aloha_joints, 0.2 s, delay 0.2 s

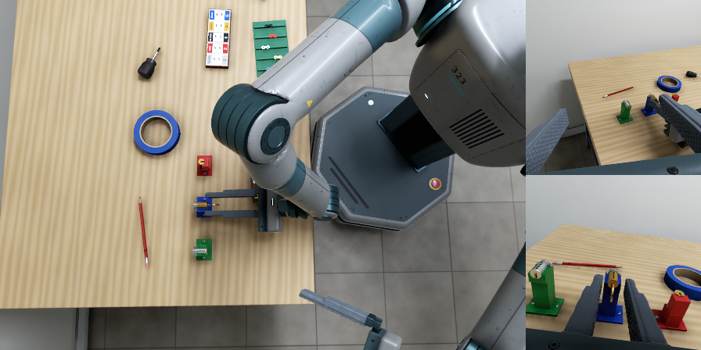R joints 106 -6 -146 117 54 -105 -12, 629 -161 76, 78 -57 -26, -59 -81 -1, 30. L joints 45 32 -11 121 -103 81 6, 628 138 277, 49 -78 -40, -79 -58 18, 128. Torso joints 626. Camera 580 -37 1036, -9 -11 -99, -81 59 1
[0.785, 0.564, -0.188, 2.113, -1.801, 1.417, 0.111, 1.00, 1.853, -0.098, -2.546, 2.042, 0.940, -1.831, -0.202, 0.24, 0.626]

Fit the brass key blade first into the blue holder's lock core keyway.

[0.784, 0.564, -0.188, 2.113, -1.801, 1.417, 0.110, 1.00, 1.937, -0.046, -2.463, 2.109, 0.995, -1.768, -0.262, 0.55, 0.627]
